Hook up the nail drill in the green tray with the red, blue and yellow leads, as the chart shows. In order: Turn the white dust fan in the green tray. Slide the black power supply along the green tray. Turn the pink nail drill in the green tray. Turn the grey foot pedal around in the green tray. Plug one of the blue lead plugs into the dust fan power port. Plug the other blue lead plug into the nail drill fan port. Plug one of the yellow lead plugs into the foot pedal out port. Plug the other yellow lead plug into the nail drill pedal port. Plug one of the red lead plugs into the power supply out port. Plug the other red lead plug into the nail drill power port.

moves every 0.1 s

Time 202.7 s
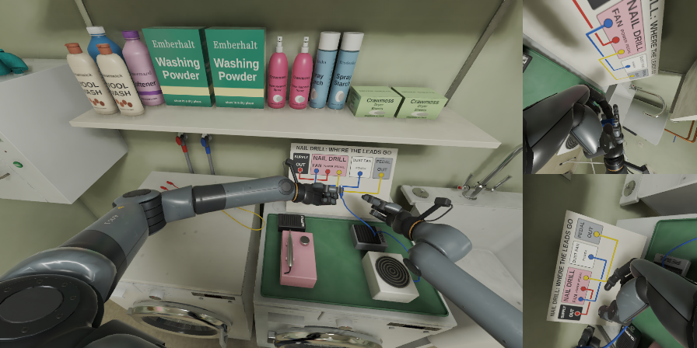C542 R587623358428505569553568551016t517523624i526569625m506544575r487540567e619591224 L566614359592470475462419455000t515466606i525445610m506455564r486457556e435588316

hold
hold
hold
R489497497504500500500
R478493494507500500500 L500500500
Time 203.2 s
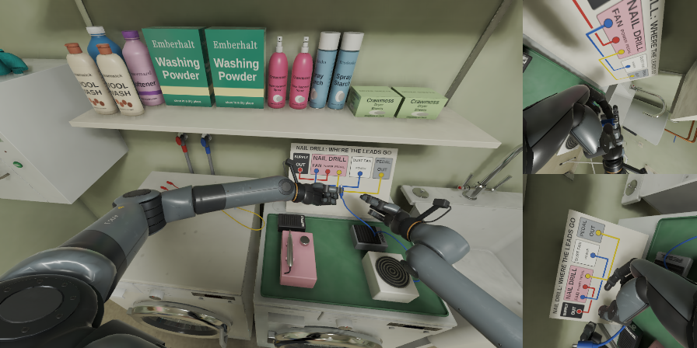C542 R584622357428502569553566553016t517523624i526569625m506544575r487540567e618593223 L565614359592470475462419455000t515466606i525445610m506455564r486457556e435588316

R471490492509500501500
R469488492510500501500
R469490493510501501500
R472492495509501501500
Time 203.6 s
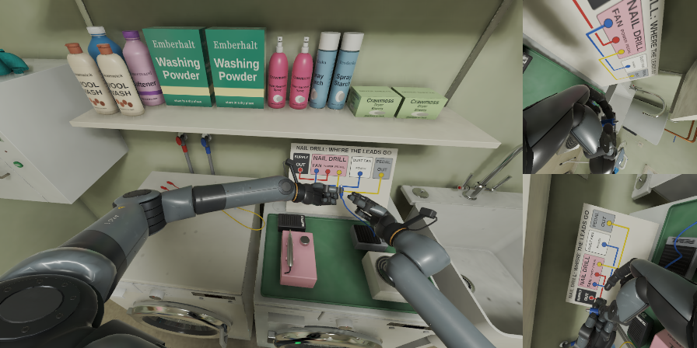C542 R571617354429492570553559561016t517523624i526569625m506544575r487540567e607607218 L566614359592470475462419455000t515466606i525445610m506455564r486457556e435588316

R478497500
R485502504
R492503503
hold
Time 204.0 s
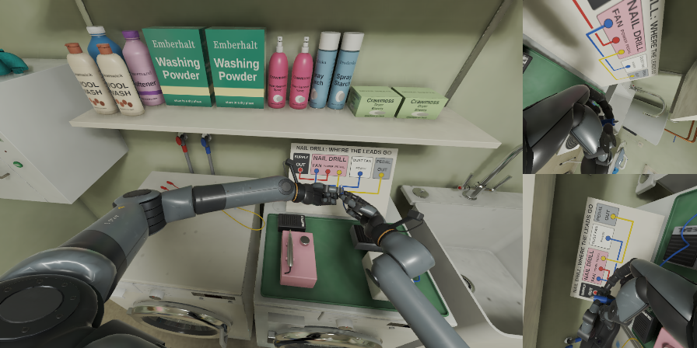C542 R566617355429490569553557563016t517523624i526569625m506544575r487540567e600613218 L566614359592470475462419455000t515466606i525445610m506455564r486457556e435588316

L500500500
hold
R500500500
hold
hold
